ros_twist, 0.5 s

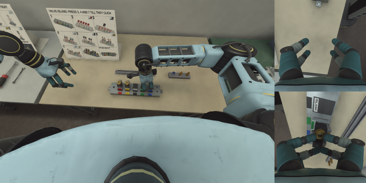R 362 -85 94, 0 -15 -99, 100 4 0, 14, tips 19 -15 108, 19 15 108, -19 6 108, -19 -6 108. L 388 322 165, 0 -22 -98, -100 2 0, 58, tips 19 37 131, 19 -37 131, -19 -36 131, -19 37 131. Base. Camera 111 -4 574, 39 -4 -92, -9 -100 0

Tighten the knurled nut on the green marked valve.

right_twist: {linear: {x: -0.032, y: 0.021, z: 0.000}, angular: {x: 0.01, y: -0.01, z: -1.79}}
right_gripper: {position: 0.000}
right_thumb: {thumb_x: 0.000, thumb_y: 0.000, thumb_z: 0.000}
right_index: {index_x: 0.000, index_y: 0.000, index_z: 0.000}
right_middle: {middle_x: 0.000, middle_y: 0.003, middle_z: 0.002}
right_ring: {ring_x: 0.000, ring_y: 0.000, ring_z: 0.000}
left_twist: {linear: {x: 0.000, y: 0.000, z: 0.000}, angular: {x: 0.00, y: 0.00, z: 0.00}}
left_gripper: {position: 0.058}
left_thumb: {thumb_x: 0.000, thumb_y: 0.000, thumb_z: 0.000}
left_index: {index_x: 0.000, index_y: 0.000, index_z: 0.000}
left_middle: {middle_x: 0.000, middle_y: 0.000, middle_z: 0.000}
left_ring: {ring_x: 0.000, ring_y: 0.000, ring_z: 0.000}
cmd_vel: {linear: {x: 0.000, y: 0.000}, angular: {z: 0.000}}
